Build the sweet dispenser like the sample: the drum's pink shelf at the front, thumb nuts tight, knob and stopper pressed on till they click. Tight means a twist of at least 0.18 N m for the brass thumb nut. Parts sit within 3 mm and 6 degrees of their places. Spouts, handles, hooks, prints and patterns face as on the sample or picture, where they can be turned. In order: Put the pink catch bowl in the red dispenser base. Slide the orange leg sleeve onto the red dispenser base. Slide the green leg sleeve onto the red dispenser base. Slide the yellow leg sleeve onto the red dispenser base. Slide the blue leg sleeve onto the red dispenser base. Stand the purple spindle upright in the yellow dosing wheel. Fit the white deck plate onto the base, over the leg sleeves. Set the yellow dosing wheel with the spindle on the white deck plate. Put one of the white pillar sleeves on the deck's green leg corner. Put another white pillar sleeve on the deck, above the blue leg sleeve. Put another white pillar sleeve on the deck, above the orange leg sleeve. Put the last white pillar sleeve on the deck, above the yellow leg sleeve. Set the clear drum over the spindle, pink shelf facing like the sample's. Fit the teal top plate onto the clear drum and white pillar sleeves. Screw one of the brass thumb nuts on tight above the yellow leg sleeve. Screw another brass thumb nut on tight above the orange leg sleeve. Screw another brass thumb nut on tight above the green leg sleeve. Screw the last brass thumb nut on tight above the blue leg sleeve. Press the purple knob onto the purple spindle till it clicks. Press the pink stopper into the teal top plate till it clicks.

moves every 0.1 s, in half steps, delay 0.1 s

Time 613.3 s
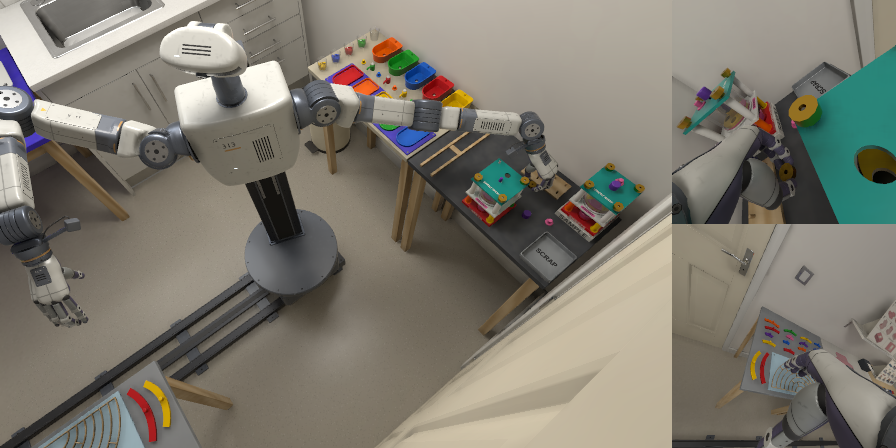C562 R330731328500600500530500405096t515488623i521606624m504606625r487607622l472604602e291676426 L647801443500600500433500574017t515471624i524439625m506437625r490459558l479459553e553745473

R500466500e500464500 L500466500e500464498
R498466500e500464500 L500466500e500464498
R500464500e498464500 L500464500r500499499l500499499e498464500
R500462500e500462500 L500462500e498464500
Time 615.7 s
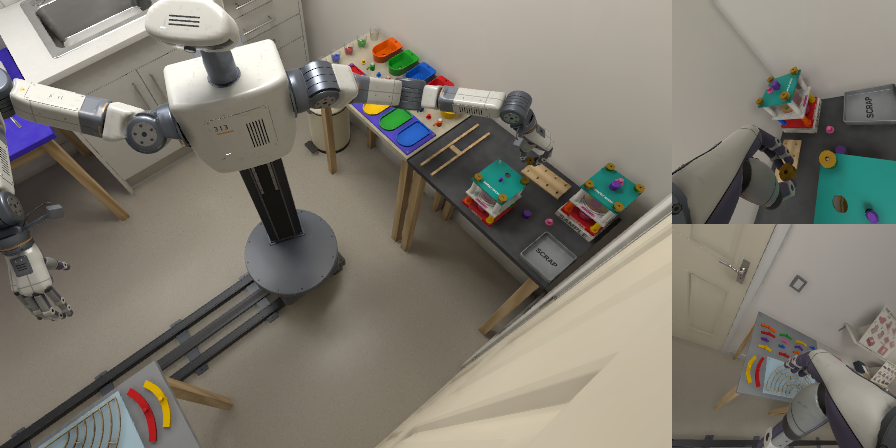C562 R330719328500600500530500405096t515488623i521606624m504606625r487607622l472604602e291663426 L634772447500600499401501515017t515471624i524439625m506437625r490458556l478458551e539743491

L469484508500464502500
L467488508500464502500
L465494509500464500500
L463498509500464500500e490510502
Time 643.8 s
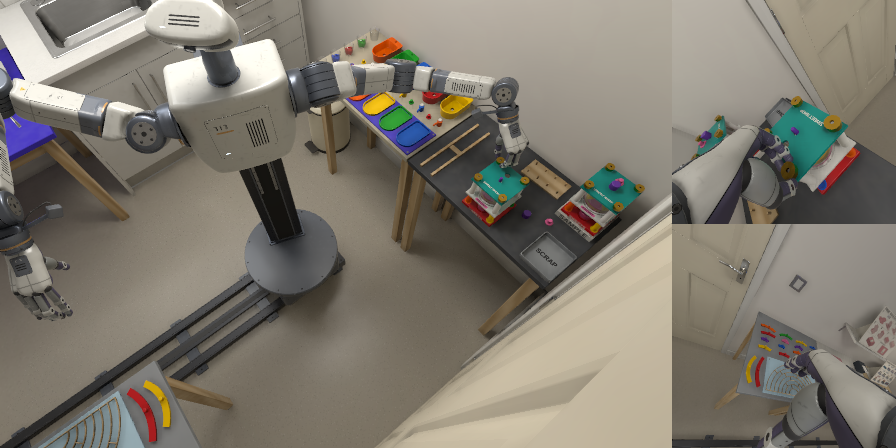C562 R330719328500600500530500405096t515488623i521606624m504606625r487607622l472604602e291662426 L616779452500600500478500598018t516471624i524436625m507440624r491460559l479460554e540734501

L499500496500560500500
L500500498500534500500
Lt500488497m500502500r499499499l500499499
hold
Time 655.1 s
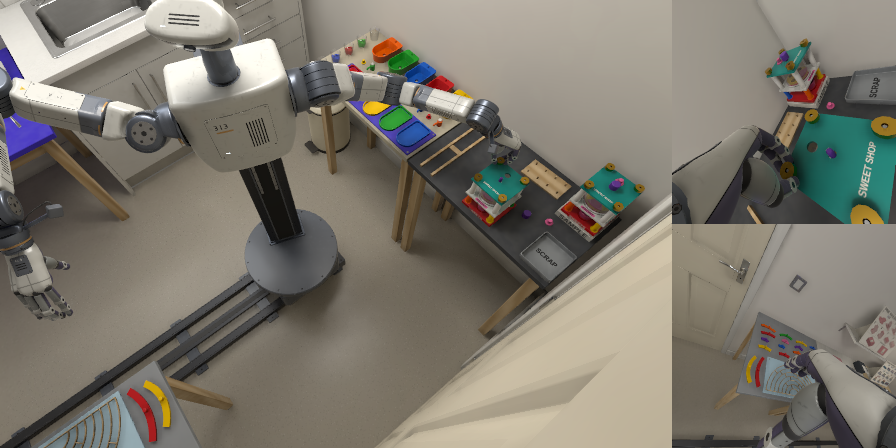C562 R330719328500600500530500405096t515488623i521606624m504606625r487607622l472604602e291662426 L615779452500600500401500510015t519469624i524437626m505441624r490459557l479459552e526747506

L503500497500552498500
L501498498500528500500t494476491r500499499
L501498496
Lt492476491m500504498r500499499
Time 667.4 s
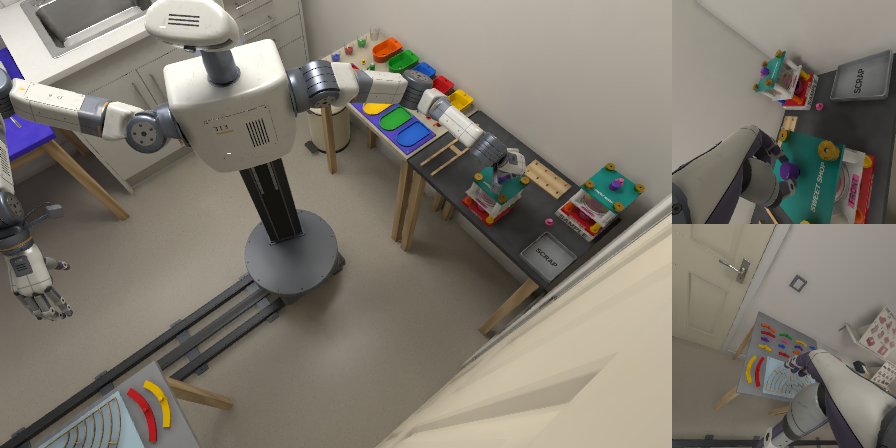C562 R330719328500600500530500405096t515488623i521606624m504606625r487607622l472604602e291662426 L612776433499596528400499498009t515469624i516434625m506455563r490457556l478459551e544737490

hold
hold
hold
L500504500
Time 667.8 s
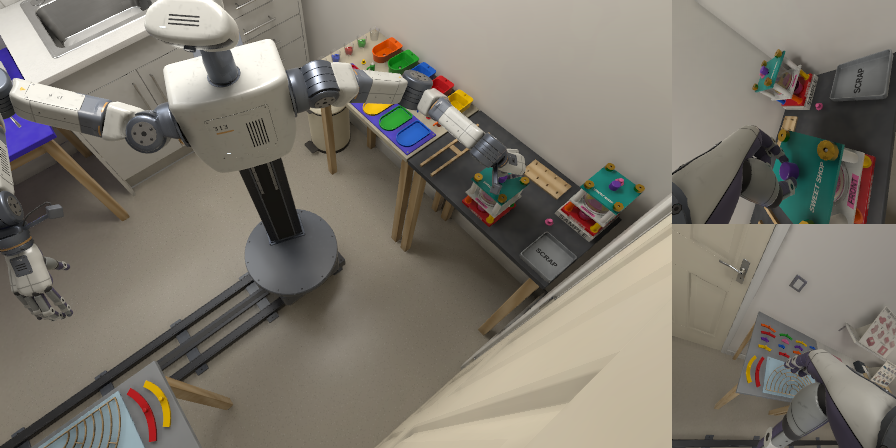C562 R330719328500600500530500405096t515488623i521606624m504606625r487607622l472604602e291662426 L612776433499596528400499498009t515469624i516434625m506455563r490457556l478459551e544737490

L500506500
L500506500
L500506500
hold
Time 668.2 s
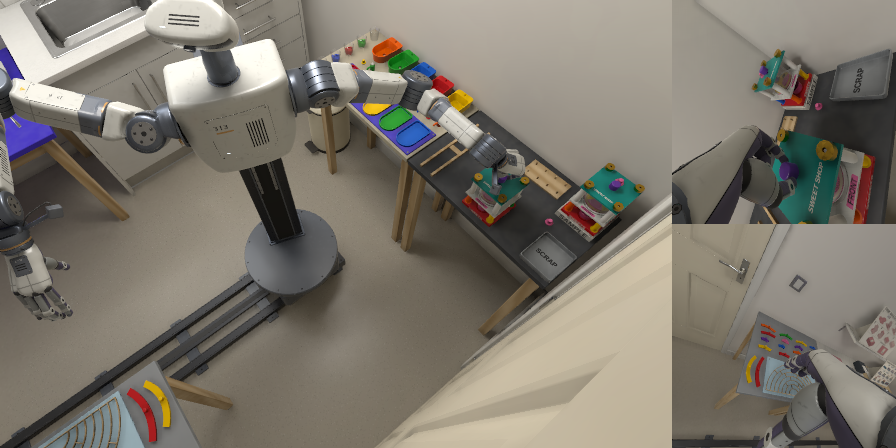C562 R330719328500600500530500405096t515488623i521606624m504606625r487607622l472604602e291662426 L612777433499596528400500498009t515469624i516434625m506455563r490457556l478459551e544738490

hold
L500502500t501494499i500507499
Lt500499500i500502500
L500502500t500502500i500499500
L500500500498500500500t500502500i501497500
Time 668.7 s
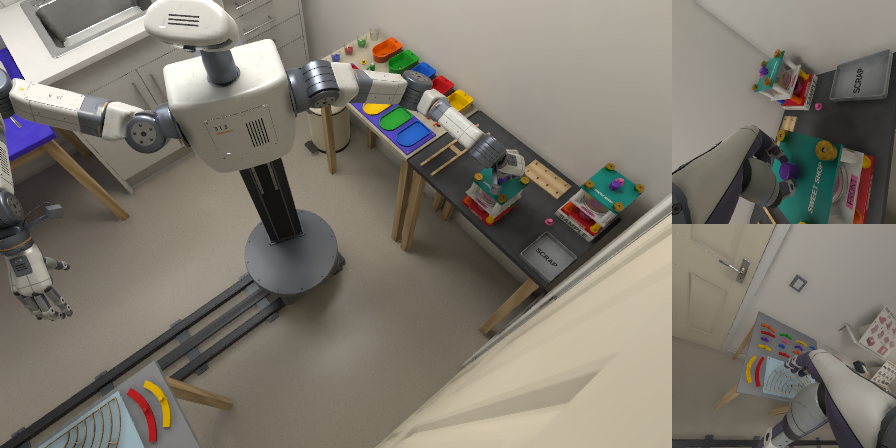C562 R330719328500600500530500405096t515488623i521606624m504606625r487607622l472604602e291662426 L612777433499596528400500498011t515470624i515433625m506455563r490457556l478459551e544738490

L500496502490500500500
L501488506482500501500
L502484508475500500500t500503500i499501500m500501504r500501502l500501502
L501482506473500499500t500504500i499501500m500502507r500502506l500501503
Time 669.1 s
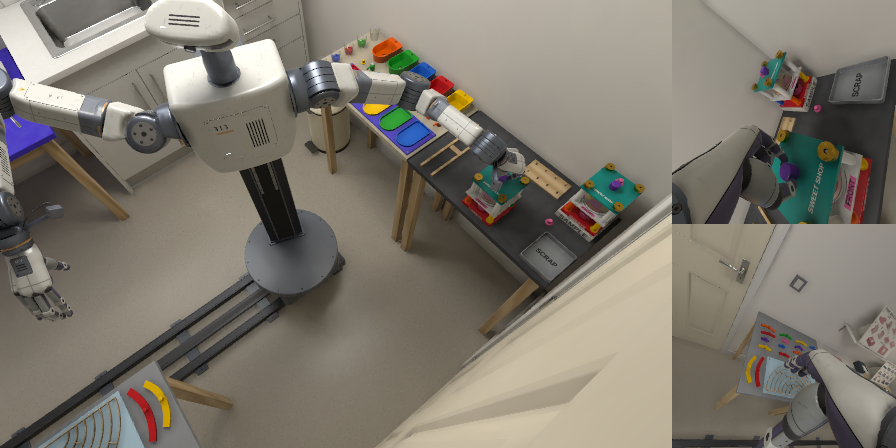C562 R330719328500600500530500405096t515488623i521606624m504606625r487607622l472604602e291662426 L613775433499598519400499498014t515472624i516430625m506455563r490457556l478459551e540741492

L501484506475500498500i499500500m500502507r500501504
L501484506477500500500t500502500m500500503r500503504l501501505e479516516
L501492504485500500500m500500502r500502504
Lt500501500m500500502l501501504
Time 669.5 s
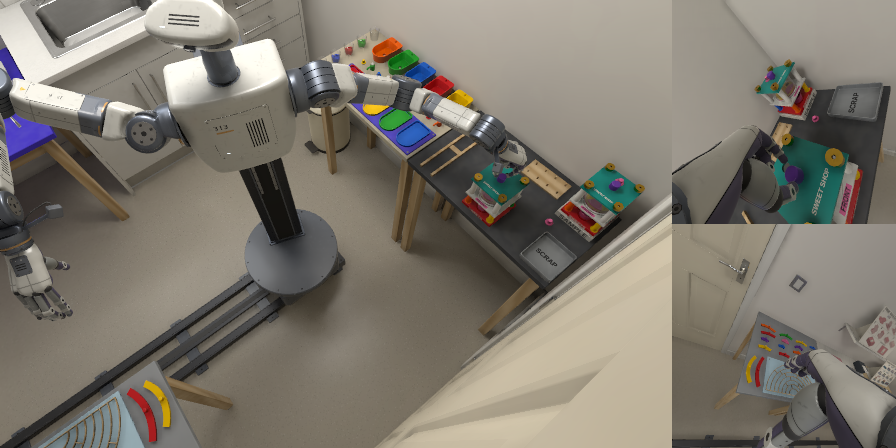C562 R330719328500600500530500405096t515488623i521606624m504606625r487607622l472604602e291662426 L613772434499600501400499498016t515475624i515431625m506457570r490460562l479460556e536745495

Lm500500502l500500502
Lt500496500i500504500m500499503r500499502l500500502
Lr500499502l500500501
Li500504500
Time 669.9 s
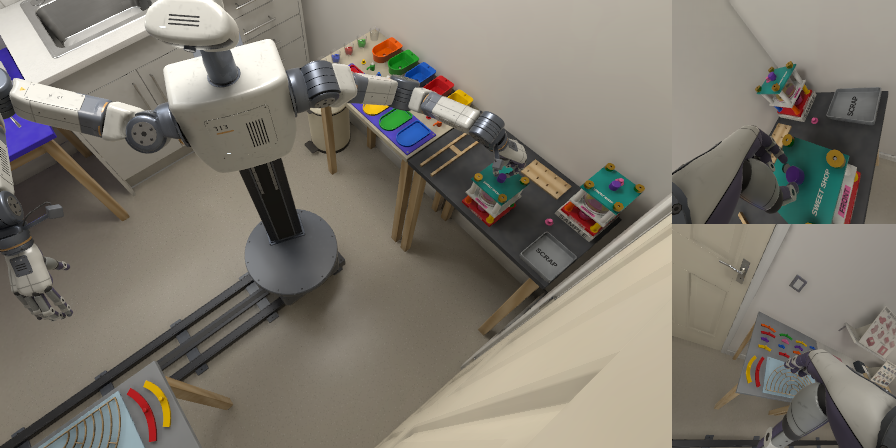C562 R330719328500600500530500405096t515488623i521606624m504606625r487607622l472604602e291662426 L613772434499600500400499498014t515474624i515432625m507457573r490460565l479461559e536745495

Lt500496500i500504500
Li500504500
Lt500497500i500504500
Lt500497500i500505500
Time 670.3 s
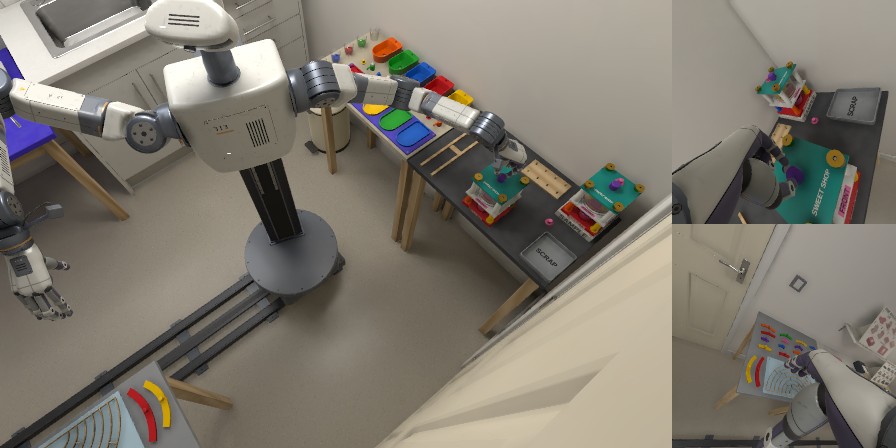C562 R330719328500600500530500405096t515488623i521606624m504606625r487607622l472604602e291662426 L613772434499600500400499498008t515469624i515437625m507456574r490460566l479461560e536745495

Lt500497500i500505500
Lt500497500i501505500
Lt500496500
hold
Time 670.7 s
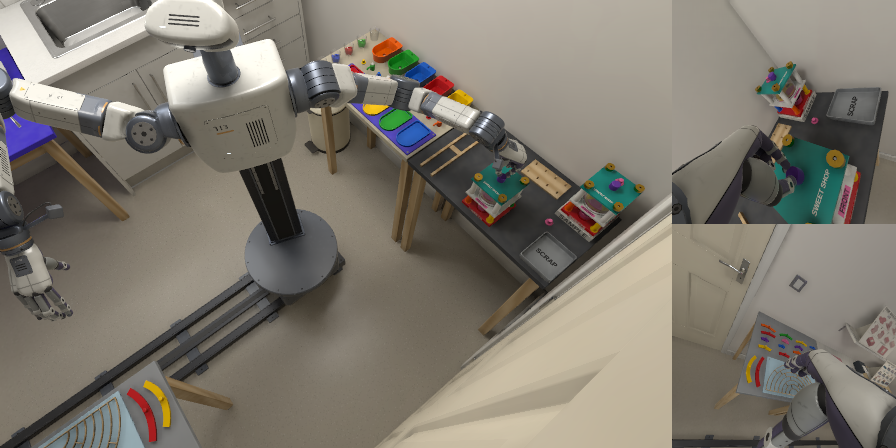C562 R330719328500600500530500405096t515488623i521606624m504606625r487607622l472604602e291662426 L613772434499600500400499498001t515466624i516443626m507456574r490460566l479461560e536745495

Lt500497499i500504499
Lt500499500i499500500
Lt500498499i500503499
Lt500494498i501506497m500500497r500500497l500500498
Lt500502500i500499500m500500501r499500500l501500500
Lt500499500i500501500m500500501r499500500
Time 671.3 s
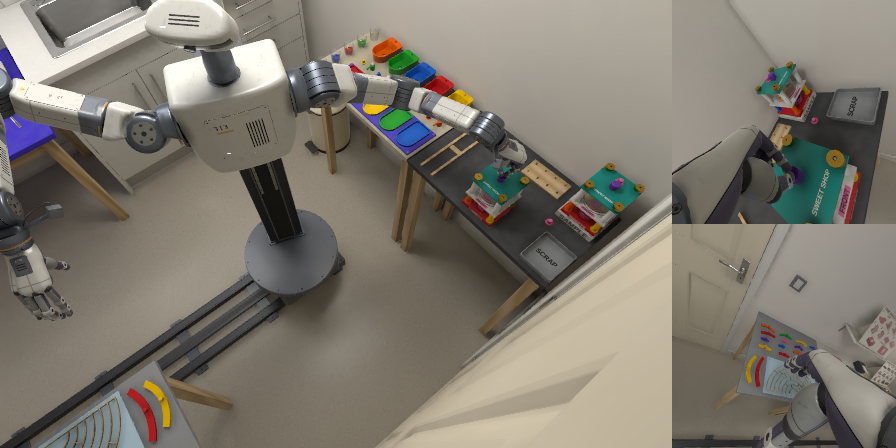C562 R330719328500600500530500405096t515488623i521606624m504606625r487607622l472604602e291662426 L613772434499600500400499498000t515462623i517447624m507456573r490460565l479461559e536745495

Lm500500499r500500499l500500499
Lt501495499i501505499m500500497r500500497l500500497
L500504500t501492497i502508497m500500497
L500510500t499502501i499496501m500500502r500500502l500500502
L500514500r500500502l500500502
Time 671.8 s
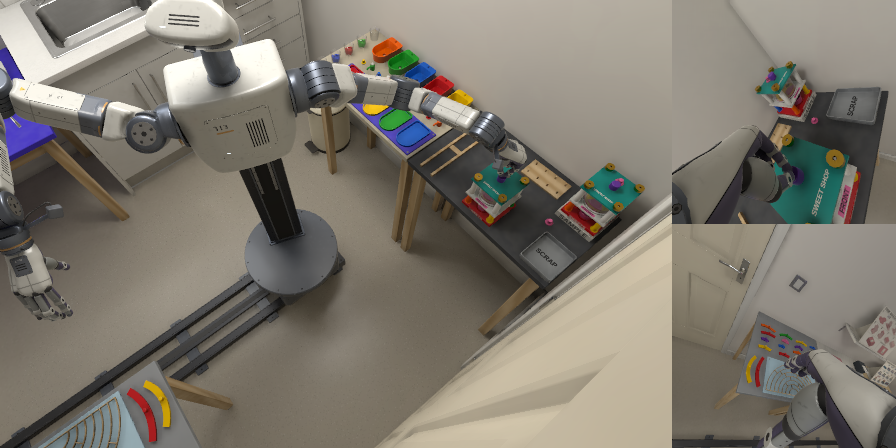C562 R330719328500600500530500405096t515488623i521606624m504606625r487607622l472604602e291662426 L613773434499600500400499498000t515460623i517448624m507456571r490460563l479461557e536745495

L500514500r500500502
L498520500i499496501r500500501l501500501
L499526502i499495501
L499530502i499494502r500500501
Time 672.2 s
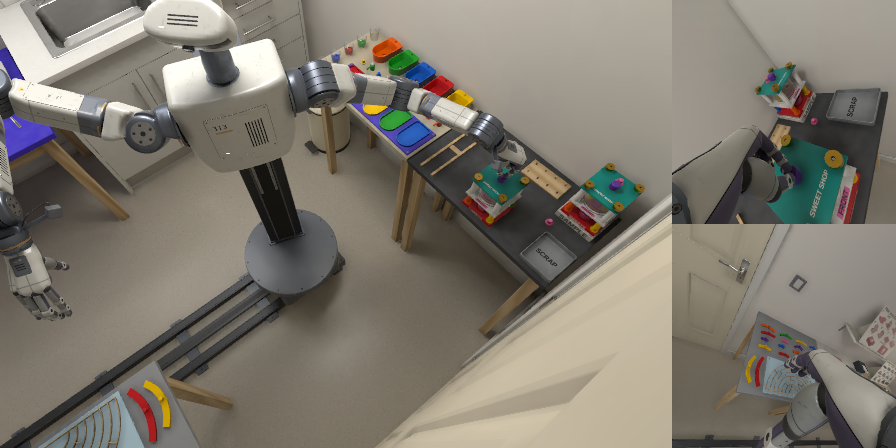C562 R329719328500600500530500405096t515488623i521606624m504606625r487607622l472604602e291662426 L613773434501600499400501499000t515462624i517447624m507456574r490460566l479461560e535746495

L499534504t501500500
Lt501500500
L501534504t501496499i500502499m500500499r500500499l500500499
L501534504t501492498i501506498m500500497r500500497l500500497
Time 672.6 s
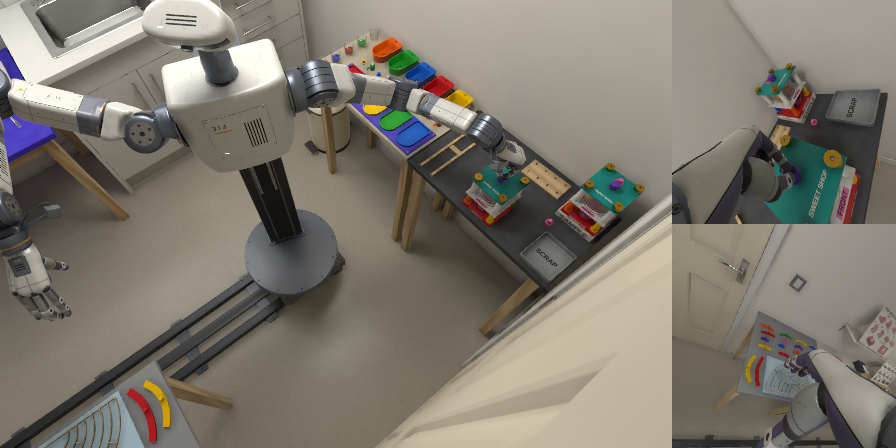C562 R329719328500600500530500405096t515488623i521606624m504606625r487607622l472604602e291662426 L613773433502600499400502499000t515461624i516446624m507456573r490460565l479461559e535746495

Lt501490497i501508497
L501534506m500500497r500500497l501500497
L501538506t502491497i501505498m500500497r500500497l501499497
L501544506m500500497
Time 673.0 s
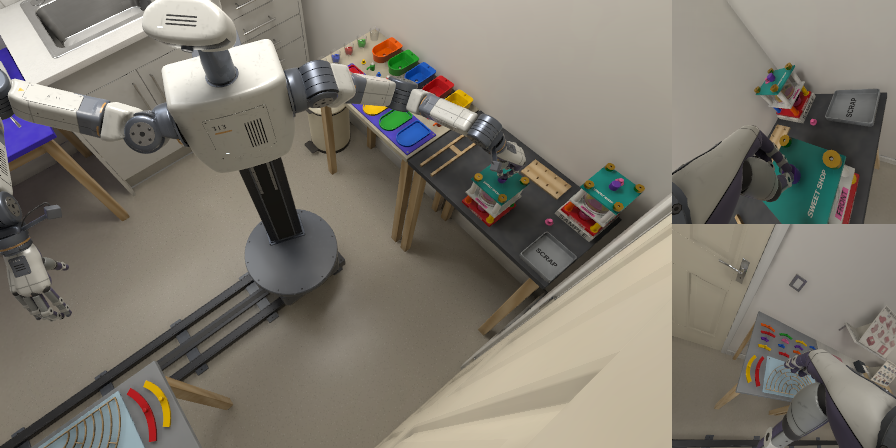C562 R329719328500600500530500405096t515488623i521606624m504606625r487607622l472604602e291662426 L613773433501600499400501499000t514460623i517450623m507456570r490460562l479461556e535746495

L502550508m500500497r500500497l500500498
L502556508m500500497r500499497l500500498
hold
Lm500500497r500499498l500499498
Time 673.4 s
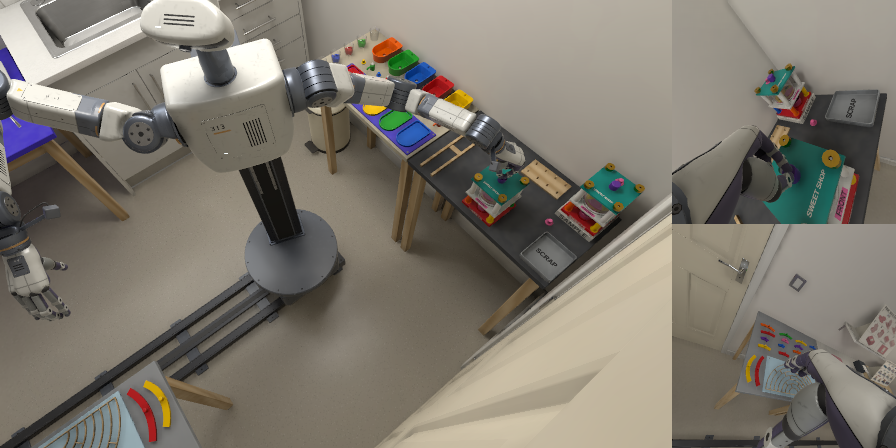C562 R328719328501600500530500405096t515488623i521606624m504606625r487607622l472604602e291662426 L612774433502600499400502499000t514460623i517450623m507456566r490460558l479460553e535746495

hold
hold
L504560507m500499498r500499499l500499499
L504564507
hold
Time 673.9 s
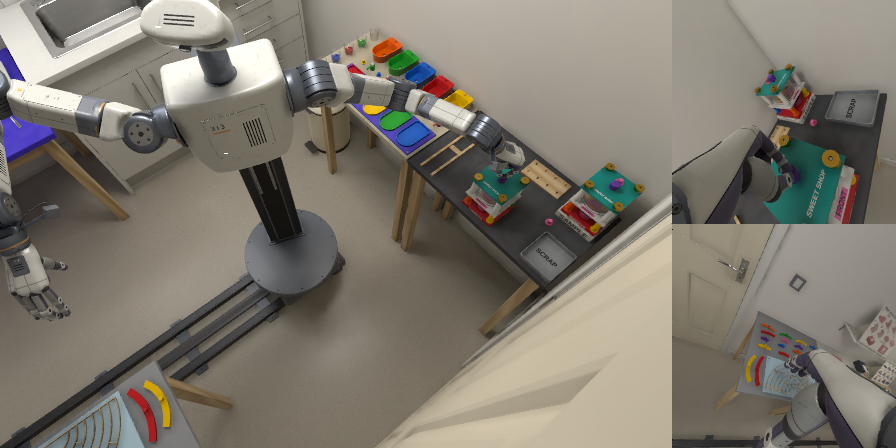C562 R328719328501600500530500405096t515488623i521606624m504606625r487607622l472604602e291662426 L612774433503600499400503499000t514461623i517450623m507455563r490458557l478458551e535746495

Lr499499499
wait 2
L504570509
L504572509
hold
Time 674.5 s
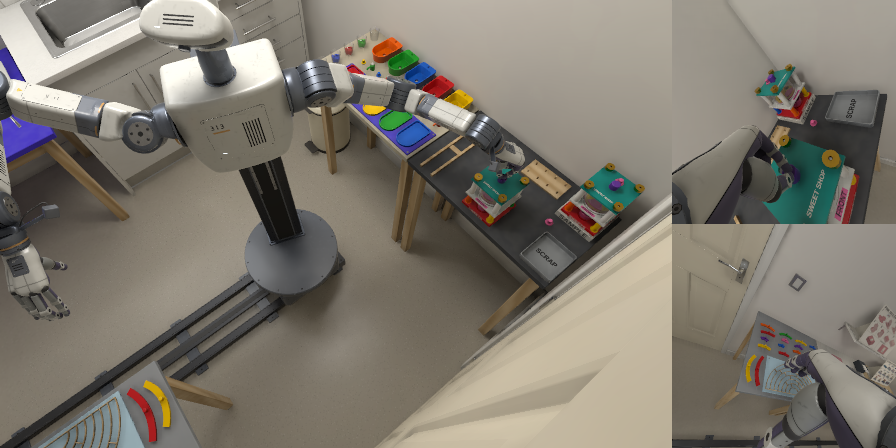C562 R328719328501600500530500405096t515488623i521606624m504606625r487607622l472604602e291662426 L612774433503600498400503499000t514461623i517450623m507455563r489458556l478458551e535747495

L504574509
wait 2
L503552505503498505500
L501532504501500504500
L502514501e496498509
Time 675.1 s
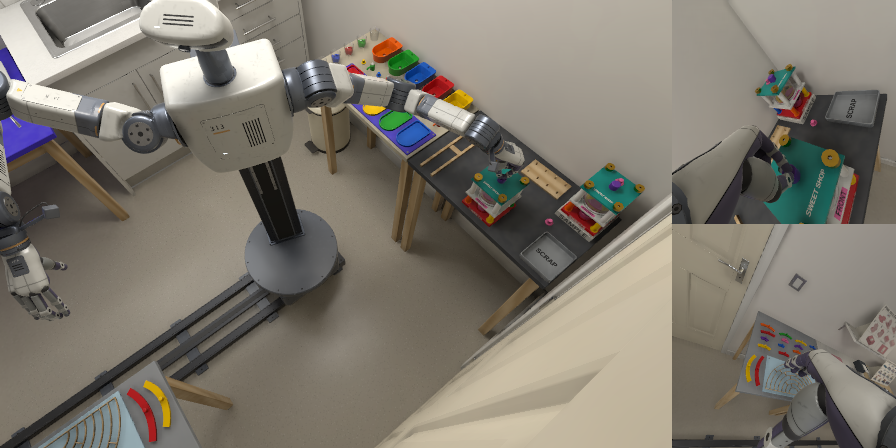C562 R329719328501600500530500405096t515488623i521606624m504606625r487607622l472604602e291663426 L612774433503600498400503499000t514460623i517450623m507455563r489458556l478458551e534747495

L500498502500500502500r500499500
L503482503503500503500t502496499i500500499m500500502r500500502l500501501
L503470505503498505500t501505500i499493501m500501504r500502506l500501503
L501478504t500511501i498488502m500503508r500502505l501502506
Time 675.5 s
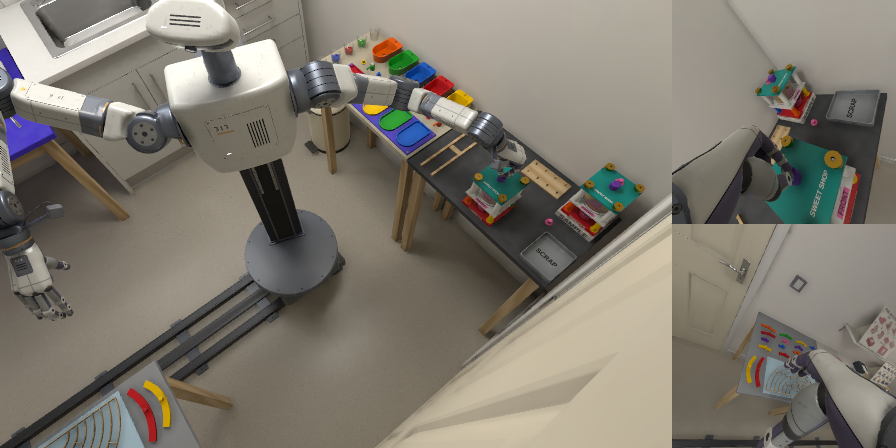C562 R330718328500600500530500405096t515488623i521606624m504606625r487607622l472604602e291663426 L613770434500600500400500498000t515460623i517447623m507455565r490458558l478459552e536745495

L500492502t500511501m499501508r500501507
hold
Lm500499503r500501503l500500502
Lm500500502r500500502l500500502
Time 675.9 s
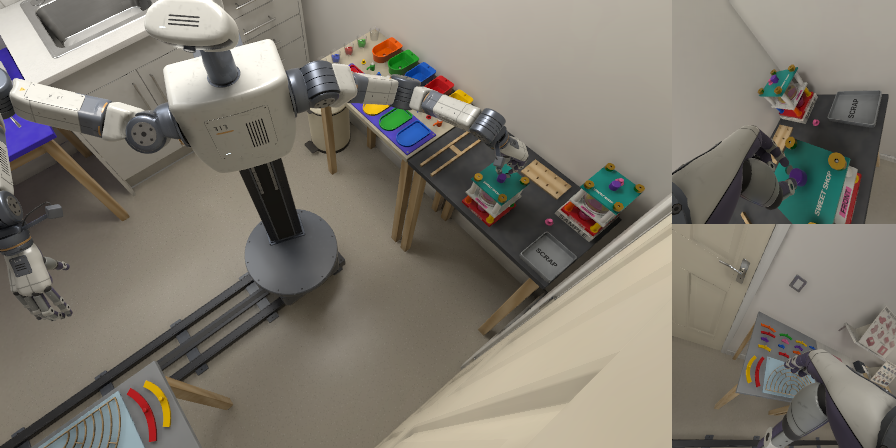C562 R330718328500600500530500405096t515488623i521606624m504606625r487607622l472604602e291663426 L613769434500600500400500498009t515470624i515436626m506456573r490460565l478461558e537744495

hold
L505498497t500503501i500497500
L520494491500498500500l501500501
L539488482500496500500t500502500
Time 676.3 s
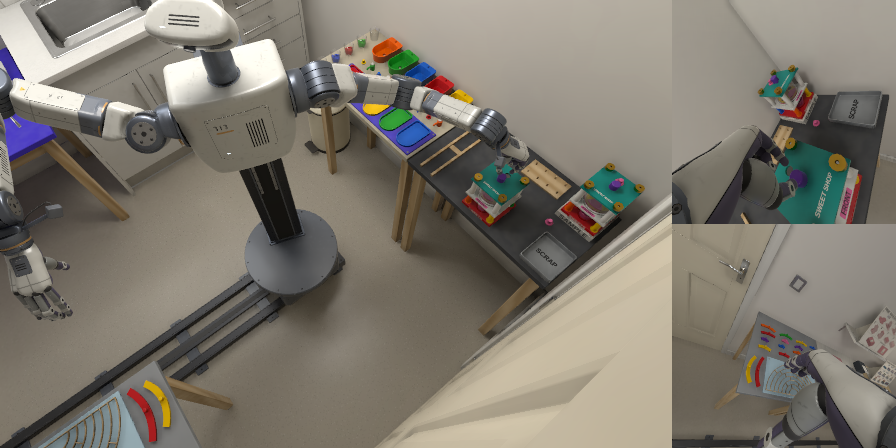C562 R330719328500600500530500405096t515488623i521606624m504606625r487607622l472604602e291663426 L615768433500600500400500498012t515473625i515434626m506456574r490460566l478461559e538743494

L553482474500494500500
L564476469500492500500
L575472463500490500500
L576470464500490500500
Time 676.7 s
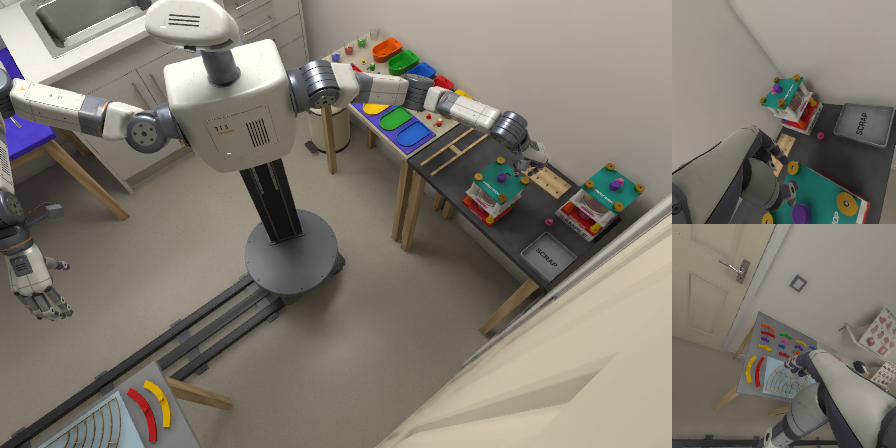C562 R330719328500600500530500405096t515488623i521606624m504606625r487607622l472604602e291663426 L628764426499600500400499492013t515473624i515433626m506456574r490460566l479461560e548734484

L568472468500492498500
L561476470500494498500e535438452
L556480476500494498500e528452448
L553480481500492498500
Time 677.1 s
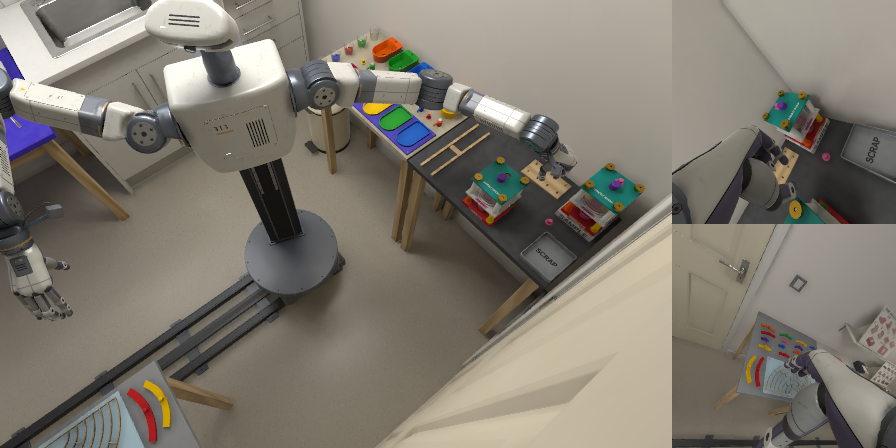C562 R330719328500600500530500405096t515488623i521606624m504606625r487607622l472604602e291662426 L642758420499600500401499486013t515473624i515433626m506456574r490460566l479461560e556721472

L550482477498494499500
L549482473498494499500
L549482473500494498500e504488400
L541484475e502478401
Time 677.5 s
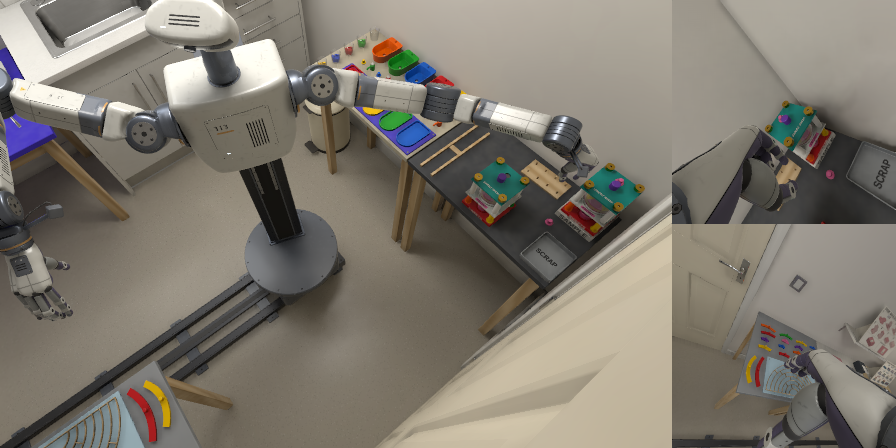C562 R330719328500600500530500405096t515488623i521606624m504606625r487607622l472604602e291663426 L654753415499600499402499481013t515473624i515433626m506456574r490460566l479461560e558719454

L530488480502498500500e499464422
L519492487
hold
hold
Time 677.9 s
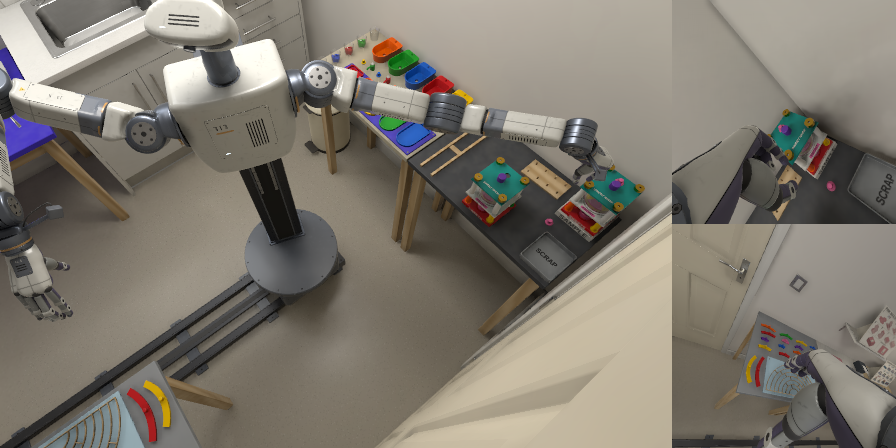C562 R330719328500600500530500405096t515488623i521606624m504606625r487607622l472604602e291662426 L657752413499600500402499480013t515473624i515433626m506456574r490460566l479461560e558712442

hold
hold
hold
hold
R500500500 Le503492512
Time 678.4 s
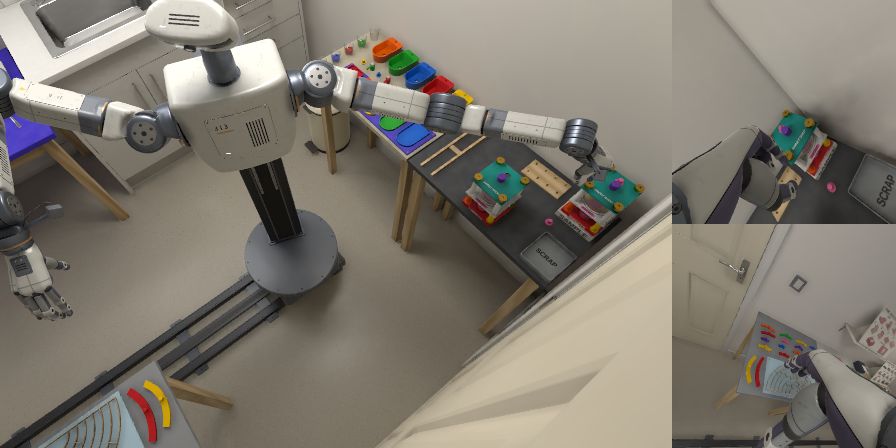C562 R330719328500600500530500405096t515488623i521606624m504606625r487607622l472604602e291662426 L657752413500600500402500480013t515473624i515433626m506456574r490460566l479461560e558713442

hold
Le505488513
hold
Le503486512
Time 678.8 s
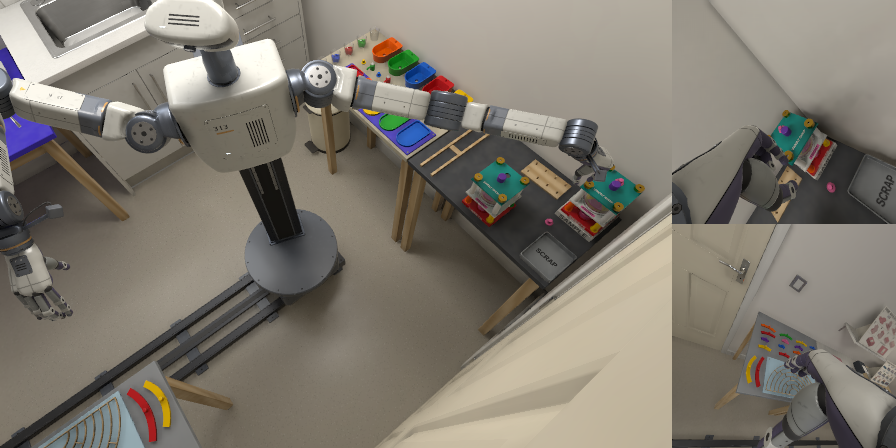C562 R330719328500600500530500405096t515488623i521606624m504606625r487607622l472604602e291663426 L658752413500600500402500480013t515473624i515433626m506456574r490460566l479461560e559710445

hold
Le502486510
hold
hold
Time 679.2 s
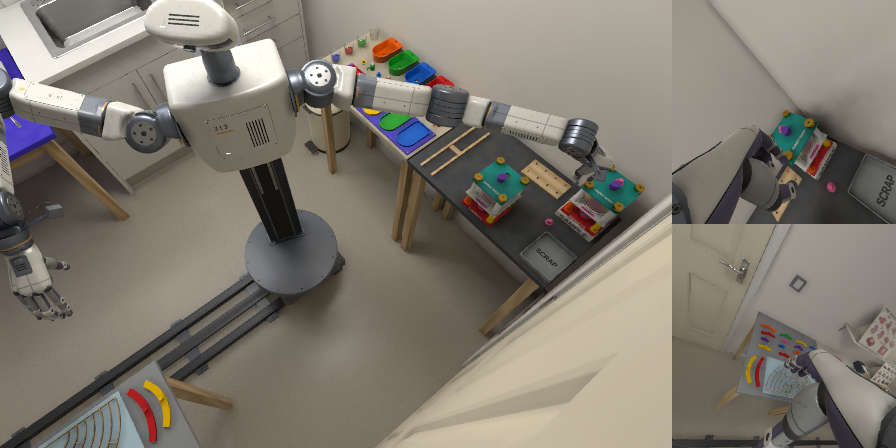C562 R330719328500600500530500405096t515488623i521606624m504606625r487607622l472604602e291662426 L657752413500600500402500480013t515473624i515433626m506456574r490460566l479461560e559708446

hold
R500502500
R500508500e500508500 L500508500e501500504
R500518500e500518500 L500518500e501512504
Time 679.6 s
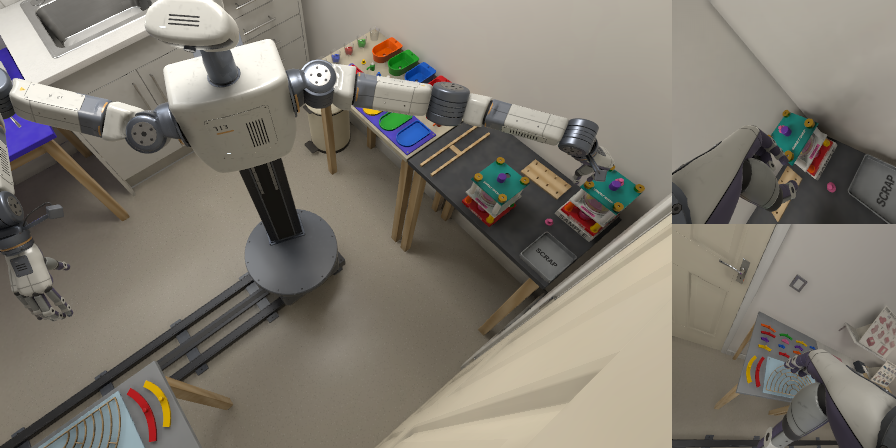C562 R330719328500600500530500405096t515488623i521606624m504606625r487607622l472604602e291663426 L657753413500600500402500480013t515473624i515433626m506456574r490460566l479461560e559708447

R500528500e500530500 L500528502e500528502
R500536500e500536500 L500538498e500538500
R500546500e500540500 L500546498e500542500
R500552500e500542498 L500550498e500544500
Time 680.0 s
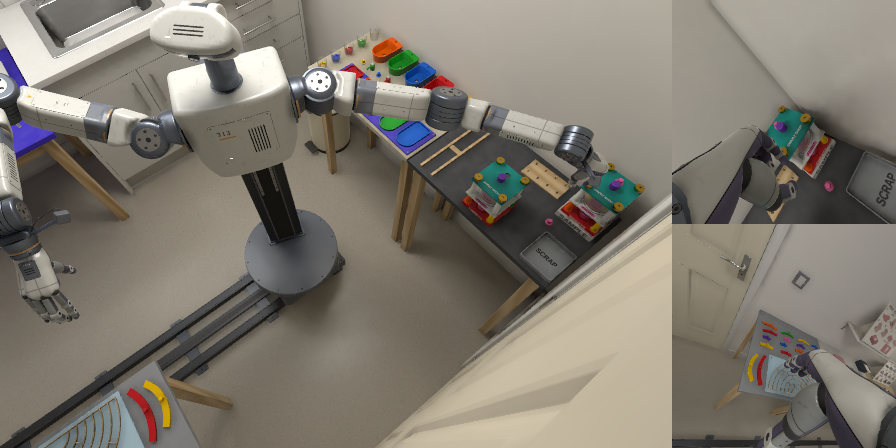C562 R330728328500600500530500405096t515488623i521606624m504606625r487607622l472604602e291670426 L657761413500600500402500480013t515473624i515433626m506456574r490460566l479461560e559715447

R500546500e500540498 L500546500e500542500
R500536500e500538500 L500538500e500538500
R500536500e500538500 L500536500e500538500
R500540500e500540500 L500540502e500540500
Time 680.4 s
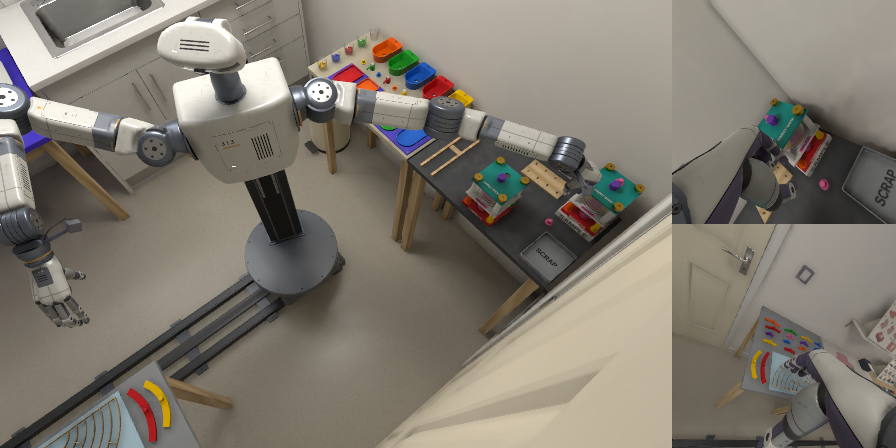C562 R330737328500600500530500405096t515488623i521606624m504606625r487607622l472604602e291679426 L657770413500600500402500480013t515473624i515433626m506456574r490460566l479461560e559724447

R500540500e500540500 L500540500e500540500
R500540500e500540500 L500540500e500540500
R500538500e500538500 L500538500e500538500
R500538500e500538500 L500538500e500538500
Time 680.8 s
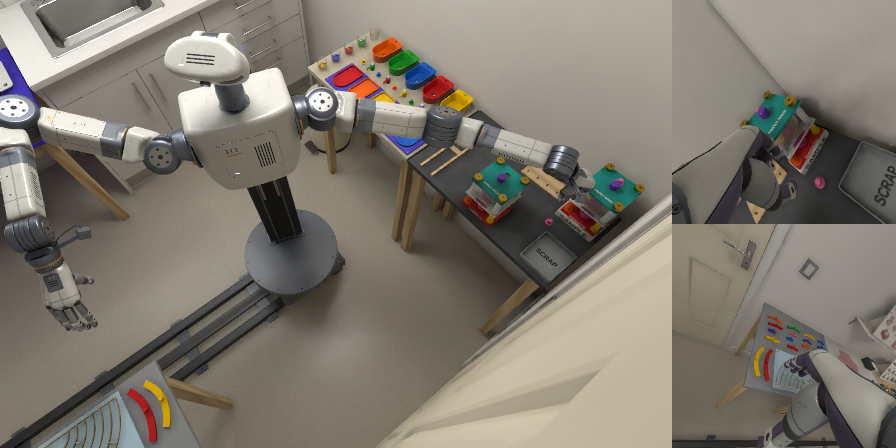C562 R330746328500600500530500405096t515488623i521606624m504606625r487607622l472604602e291688426 L657779413500600500402500480013t515473624i515433626m506456574r490460566l479461560e559733447

R500536500e500538500 L500536500e500538500
R500536500e500538500 L500536500e500538500
R500538500e500538500 L500538500e500538500
R500538500e500538500 L500538500e500538500
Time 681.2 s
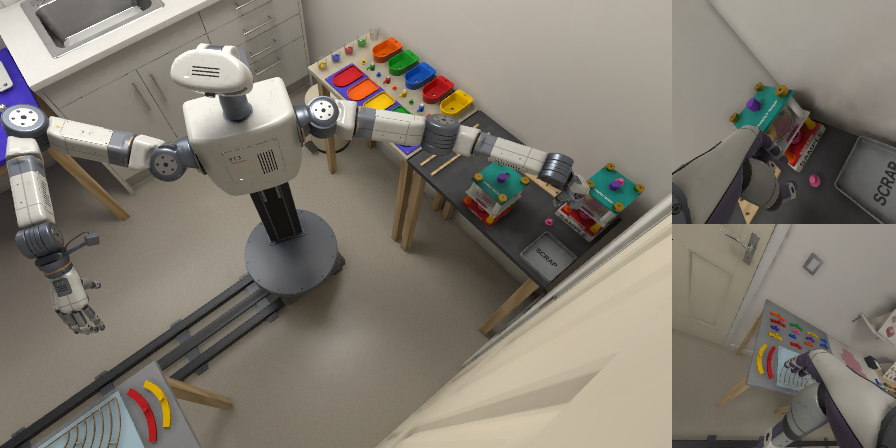C562 R330754328500600500530500405096t515488623i521606624m504606625r487607622l472604602e291696426 L657787413500600500402500480013t515473624i515433626m506456574r490460566l479461560e559741447

R500538500e500538500 L500538500e500538500
R500538500e500538500 L500538500e500538500
R500536500e500538500 L500536500e500538500
R500536500e500538500 L500536500e500538500
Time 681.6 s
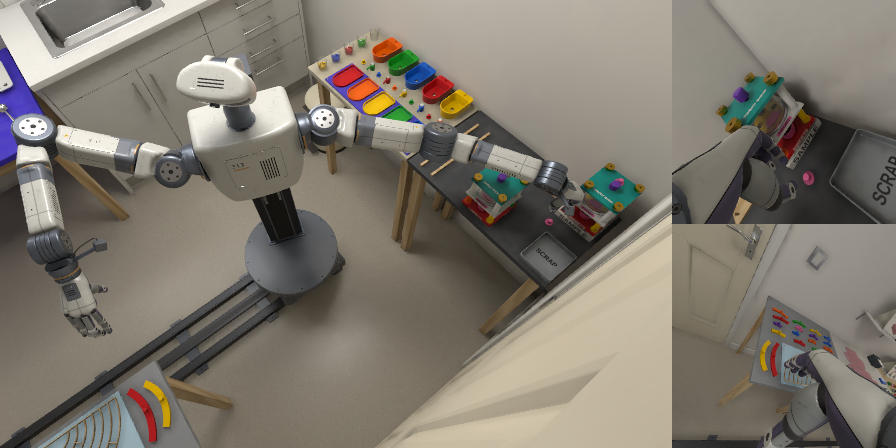C562 R330762328500600500530500405096t515488623i521606624m504606625r487607622l472604602e291704426 L657795413500600500402500480013t515473624i515433626m506456574r490460566l479461560e559749447

R500538500e500538500 L500538500e500538500
R500538500e500538500 L500538500e500536500
R500536500e500538500 L500536500e500536500
R500528500e502536500 L500528500e500534502
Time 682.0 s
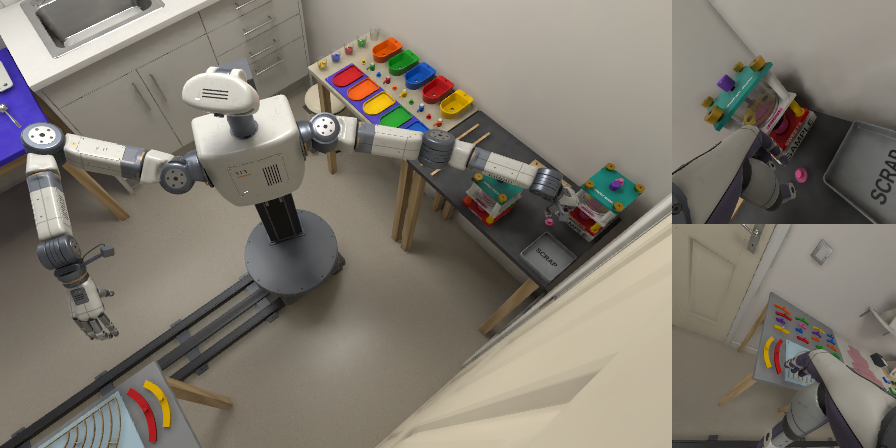C562 R330770328500600500530500405096t515488623i521606624m504606625r487607622l472604602e291713426 L657803413500600500402500480013t515473624i515433626m506456574r490460566l479461560e559757447

R500518500e502528501 L500518500e500526502
hold
hold
hold
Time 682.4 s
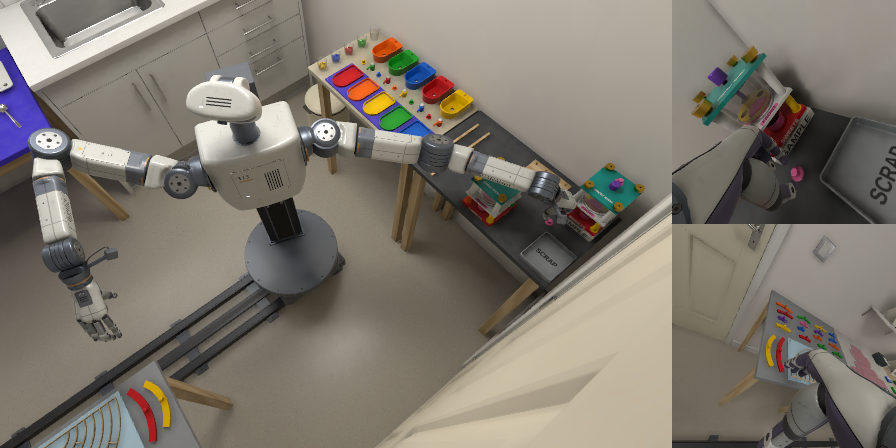C562 R330772328500600500530500405096t515488623i521606624m504606625r487607622l472604602e291716426 L658805413500600500402500480013t515473624i515433626m506456574r490460566l479461560e560761447

hold
hold
L507514502500498500500
L510526506
L509534504
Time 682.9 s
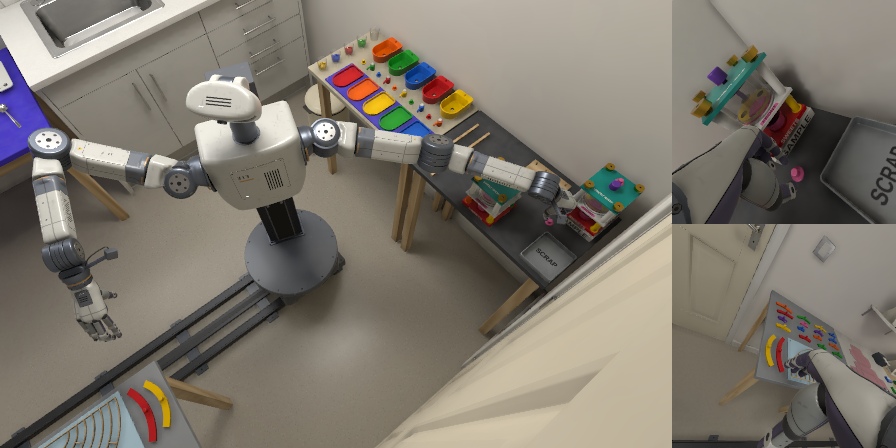C562 R330772328500600500530500405096t515488623i521606624m504606625r487607622l472604602e291716426 L658808413500600500402500480013t515473624i515433626m506456574r490460566l479461560e559761444

L507534504t500495500i500505500
L502526501
L500516500t500495500i500506500
Lt500496500i500506500
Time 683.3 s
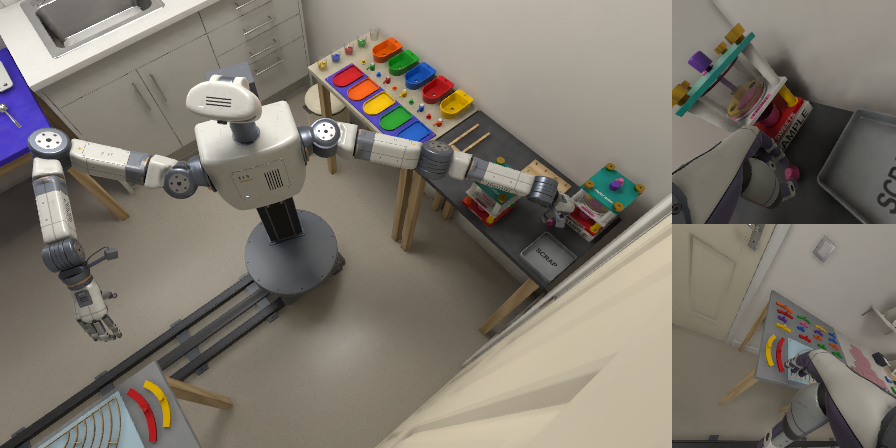C562 R330772328500600500530500405096t515488623i521606624m504606625r487607622l472604602e291716426 L659814414500600500402500479007t515469624i515438626m506456574r490460566l479461560e558762441

L500502502t500496500i501506500
Lt500496500i501506500
L500502500t500498499i500504499
Lt501493498i501507497m500500499r500500498l500500499
